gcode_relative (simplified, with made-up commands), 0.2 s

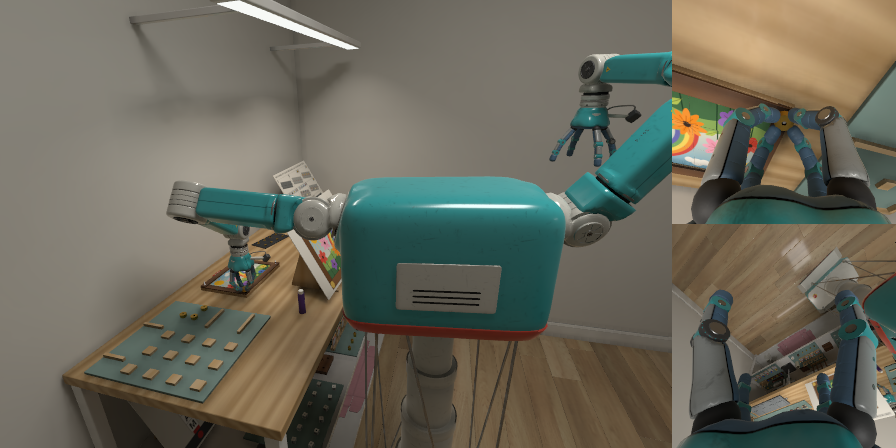R 278 -395 465, 0 0 -100, 0 100 0, 126, tips 0 -73 123, 72 0 123, 0 72 123, -72 0 123. L 265 602 37, -1 1 -100, -58 -81 0, 16, tips 0 15 122, 15 0 122, 0 -14 122, -15 0 122. Base. Camera -747 111 654, 93 15 -35, 14 -99 -4

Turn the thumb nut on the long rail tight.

T2 G91 G1 X0.1 Y-0.4 Z-0.1 A-0.4 B0.1 C-24.3 S1.7
T2 M100 (middle) 0.0 -0.9 1.0
